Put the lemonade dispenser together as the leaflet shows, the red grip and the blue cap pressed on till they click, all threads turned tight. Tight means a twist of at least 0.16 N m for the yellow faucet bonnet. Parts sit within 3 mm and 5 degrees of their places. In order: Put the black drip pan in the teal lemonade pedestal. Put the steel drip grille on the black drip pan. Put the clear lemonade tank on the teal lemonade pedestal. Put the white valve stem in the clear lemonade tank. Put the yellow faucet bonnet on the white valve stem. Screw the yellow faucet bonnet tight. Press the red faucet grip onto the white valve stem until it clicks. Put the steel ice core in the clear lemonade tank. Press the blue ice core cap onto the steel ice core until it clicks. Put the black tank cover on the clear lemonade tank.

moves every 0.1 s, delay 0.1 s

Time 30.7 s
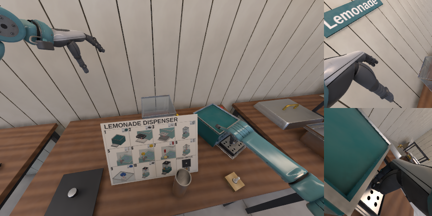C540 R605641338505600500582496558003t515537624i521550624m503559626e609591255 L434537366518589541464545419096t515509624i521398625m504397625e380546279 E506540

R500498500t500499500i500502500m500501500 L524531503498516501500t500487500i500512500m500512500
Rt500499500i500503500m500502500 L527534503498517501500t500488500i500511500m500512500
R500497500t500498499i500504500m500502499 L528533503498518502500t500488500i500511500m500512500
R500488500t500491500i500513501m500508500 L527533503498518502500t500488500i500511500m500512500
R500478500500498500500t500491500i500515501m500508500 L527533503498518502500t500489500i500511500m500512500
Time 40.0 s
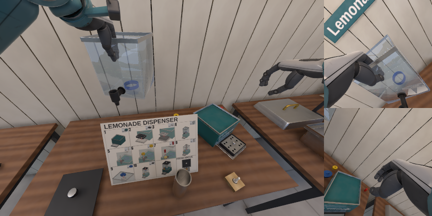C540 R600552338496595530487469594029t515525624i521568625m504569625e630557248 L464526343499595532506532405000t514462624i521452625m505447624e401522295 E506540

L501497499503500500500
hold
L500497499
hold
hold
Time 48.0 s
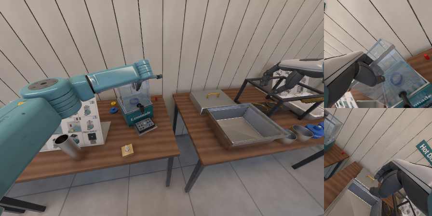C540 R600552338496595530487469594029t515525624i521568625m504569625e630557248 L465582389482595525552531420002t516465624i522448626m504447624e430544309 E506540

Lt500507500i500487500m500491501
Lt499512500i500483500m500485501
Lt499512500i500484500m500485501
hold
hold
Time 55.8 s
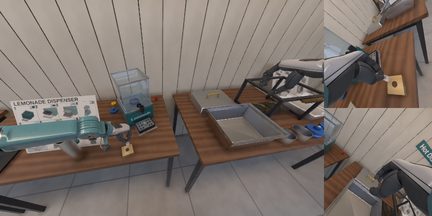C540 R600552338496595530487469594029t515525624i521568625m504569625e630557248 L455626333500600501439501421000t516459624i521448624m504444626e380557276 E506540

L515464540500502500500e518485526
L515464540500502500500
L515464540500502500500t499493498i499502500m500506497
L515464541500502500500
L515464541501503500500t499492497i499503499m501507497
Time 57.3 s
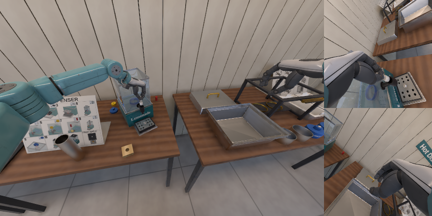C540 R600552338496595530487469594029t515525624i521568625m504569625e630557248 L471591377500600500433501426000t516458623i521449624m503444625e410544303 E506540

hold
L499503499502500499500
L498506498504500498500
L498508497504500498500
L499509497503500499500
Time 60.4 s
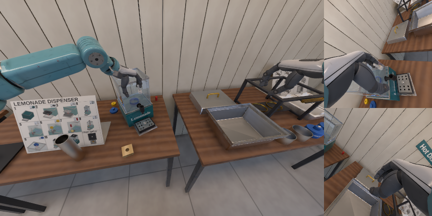C540 R600552338496595530487469594029t515525624i521568625m504569625e630557248 L465568361501600505454505412071t515490624i521402623m504405623e396534294 E506540

L458491494498483500500i498510502m501506502e481497482
L456497497498483500500i499509501m501505501e481499482
L457501497498484500500i499508501m501503501
L467507493499489501500i499506500m501502500
L479511491500494501500i499504500
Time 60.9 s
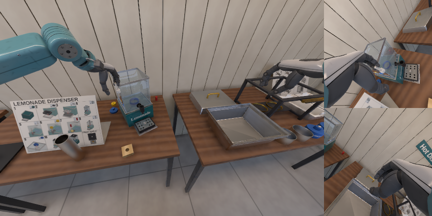C540 R600552338496595530487469594029t515525624i521568625m504569625e630557248 L444564357500600503483503401060t515490624i521415625m504414625e386531284 E506540

L490509494i501500500m499502500
Li501498500
hold
hold
hold
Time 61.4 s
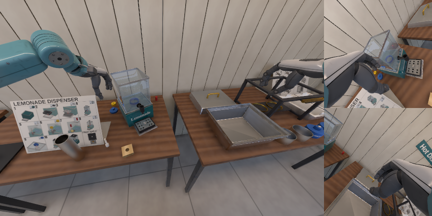C540 R600552338496595530487469594029t515525624i521568625m504569625e630557248 L438567355499600503488503401058t515489624i521417625m504416625e382533280 E506540

hold
hold
B500503498
B500510495
B500518490
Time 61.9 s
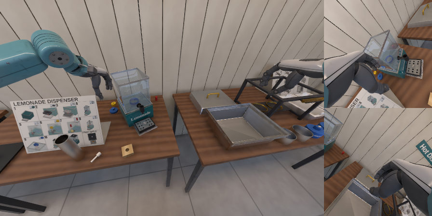C540 R600552338496595530487469594029t515525624i521568625m504569625e630557248 L438567355499600503488502401058t515489624i521417625m504416625e382533280 E506540

B501526486
B501534481
B501541477
B502547474
B502552471
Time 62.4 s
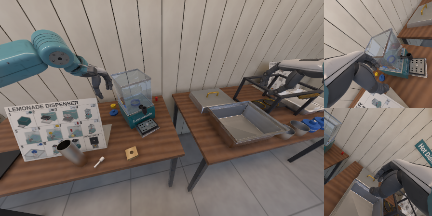C540 R600552338496595530487469594029t515525624i521568625m504569625e630557248 L438567355499600503488502401058t515489624i521417625m504416625e382533280 E506540

B502558468
B503562465
B503566463
B503568462
B503570461
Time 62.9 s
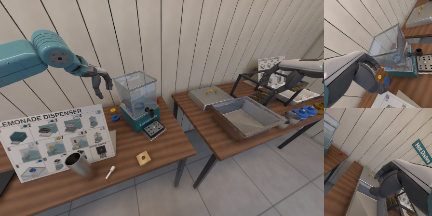C540 R600552338496595530487469594029t515525624i521568625m504569625e630557248 L438567355499600503488502401058t515489624i521417625m504416625e382533281 E506540

B504570461
B504570461
B503569461
B503567462
B503565464
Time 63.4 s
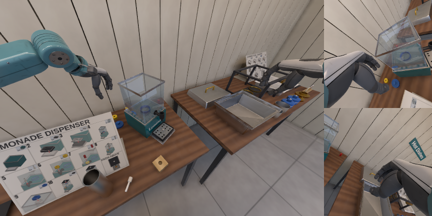C540 R600552338496595530487469594029t515525624i521568625m504569625e631557248 L438567355499600502488502401058t515489624i521417625m504416625e382533280 E506540

B502561466
B502556469
B502550472
B502544475
B501538478
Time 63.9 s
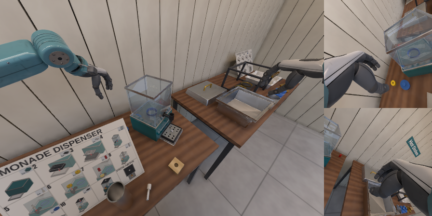C540 R600552338496595530487469594029t515525624i521568625m504569625e631557248 L438567355499600503488502401058t515489624i521417625m504416625e383533281 E506540

B501531483
B500523487
B500515491
B500507496
hold
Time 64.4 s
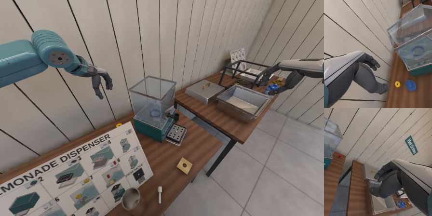C540 R600552338496595530487469594029t515525624i521568625m504569625e631557248 L438567355499600502488502401058t515489624i521417625m504416625e383533280 E506540

hold
hold
hold
L498513504500498500500
L496527508500497500500
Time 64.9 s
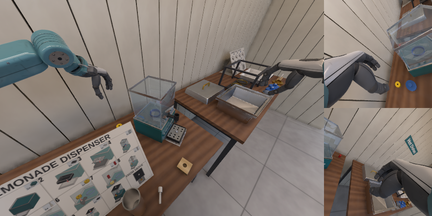C540 R600552338496595530487469594029t515525624i521568625m504569625e630557248 L438567355499600503488502401058t515489624i521417625m504416625e382533280 E506540

L494540512499496500500
L492546514499495500500
L492549514500494500500
L492550514500494499500e504514506
L492550515500494499500
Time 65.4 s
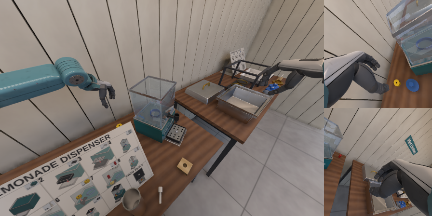C540 R600552338496595530487469594029t515525624i521568625m504569625e630557248 L435587361499600501496501400058t515489624i521417625m504416625e383540283 E506540

L492549515500494500500
L492549515500494500500
L492550515500494500500
L492549514500494500500
L493546513500494500500e514517510
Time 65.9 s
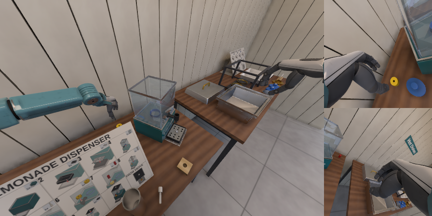C540 R600552338496595530487469594029t515525624i521568625m504569625e630557248 L431613369500600500507500400058t515489624i521417625m504416625e388549288 E506540

L495539510500496500500e514514510
L496532507500497500500
L497526504
L499521502
L501512500
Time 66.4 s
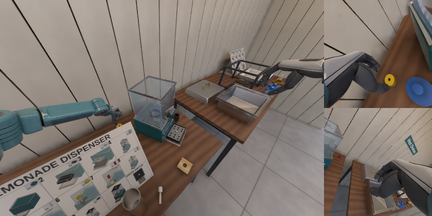C540 R600552338496595530487469594029t515525624i521568625m504569625e630557248 L428633373500600499514500401058t515489624i521417625m504416625e394558292 E506540

L500504500
hold
hold
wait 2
L500510500
L500519500
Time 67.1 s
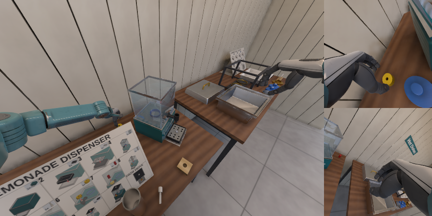C540 R600552338496595530487469594029t515525624i521568625m504569625e630557248 L428636374500600500514500401058t515489624i521417625m504416625e395559292 E506540

L500523500
L500520501
L500518500
L501515500
L500509500
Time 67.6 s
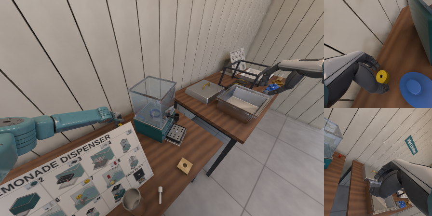C540 R600552338496595530487469594029t515525624i521568625m504569625e630557248 L428646374500600500514500401058t515489624i521417625m504416625e399565293 E506540

hold
hold
L500500499
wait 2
R485499503499497500500m500499500
R469499507498493500500t500504499i500497499m500498499
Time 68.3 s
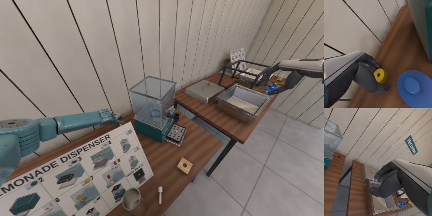C540 R600552338496595530486470594029t515525624i521568625m504569625e630557248 L428649374500600500514500401058t515489624i521417625m504416625e400566293 E506540

R455498511498489499500t500501500i500499500m500499500
R448498512498487499500t500504500i500498500m500499500
R445499506497486499500t500508498i500495499m500497499
R445501499497486499500t500499500i500501500m499500500
R446505488497486499500m500501501
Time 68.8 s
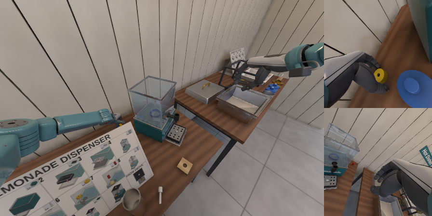C540 R574552342492597524466474591019t515531623i521564624m504566625e622558263 L428649374500600500514500401058t515489624i521417625m504416625e400566293 E506540

R449509479497485499500m500502501
R454513472497485499500t500498501
R457517468497485499500
R461524467498485498500
R465529467498484498500
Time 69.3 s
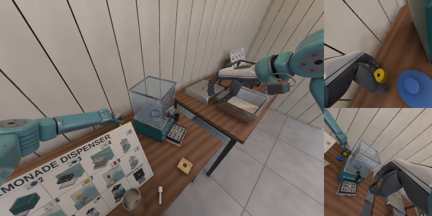C540 R549558329489598517442480579026t515526624i521567625m504568626e615561270 L428649374500600500514500401058t515489624i521417625m504416625e400566293 E506540

R469535468498484498500
R472538470498485497500
R473541470498485497500
R474541470498485497500
R474541470498485497500
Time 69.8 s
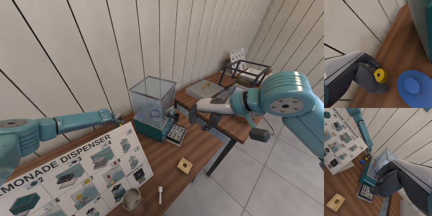C540 R533578312490599511422486561026t515526624i521567625m504568626e613571268 L428649374500600500514500401058t515489624i521417625m504416625e400566293 E506540

R474541471498485497500
R474541471498485498500
R473541470498486498500
R474541470498486497500
R474540470498485497500
